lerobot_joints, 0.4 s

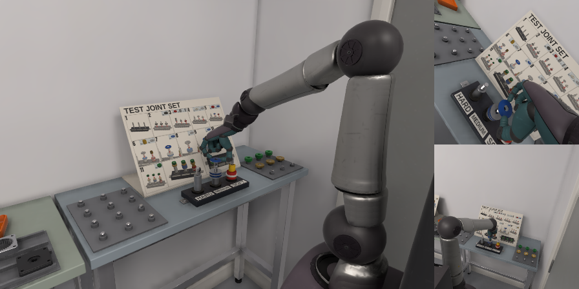R joints -3 6 -25 108 32 37 -52, 506 -95 91, 1 -5 -100, 98 18 0, 20, tips 16 22 107, 17 70 108, 6 45 65, -10 42 57, -21 41 52. Torso joints 487. Base. Camera -28 547 428, 61 -73 -32, -76 -64 3
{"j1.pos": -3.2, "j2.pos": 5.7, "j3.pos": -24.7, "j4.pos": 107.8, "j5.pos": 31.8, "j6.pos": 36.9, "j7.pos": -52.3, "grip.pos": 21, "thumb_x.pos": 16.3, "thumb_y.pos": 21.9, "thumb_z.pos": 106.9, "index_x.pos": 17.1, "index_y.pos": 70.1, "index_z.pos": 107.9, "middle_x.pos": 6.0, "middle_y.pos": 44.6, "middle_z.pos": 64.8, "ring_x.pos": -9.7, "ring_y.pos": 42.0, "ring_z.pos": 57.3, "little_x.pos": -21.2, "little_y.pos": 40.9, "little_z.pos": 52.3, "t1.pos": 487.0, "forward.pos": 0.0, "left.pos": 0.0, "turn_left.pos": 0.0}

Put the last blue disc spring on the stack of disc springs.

{"j1.pos": -3.0, "j2.pos": 6.5, "j3.pos": -24.4, "j4.pos": 109.0, "j5.pos": 33.1, "j6.pos": 35.1, "j7.pos": -53.4, "grip.pos": 5, "thumb_x.pos": 15.9, "thumb_y.pos": 24.9, "thumb_z.pos": 105.7, "index_x.pos": 18.0, "index_y.pos": 64.1, "index_z.pos": 105.9, "middle_x.pos": 6.0, "middle_y.pos": 44.7, "middle_z.pos": 64.9, "ring_x.pos": -9.7, "ring_y.pos": 42.4, "ring_z.pos": 56.9, "little_x.pos": -20.2, "little_y.pos": 40.1, "little_z.pos": 52.9, "t1.pos": 487.0, "forward.pos": 0.0, "left.pos": 0.0, "turn_left.pos": 0.0}
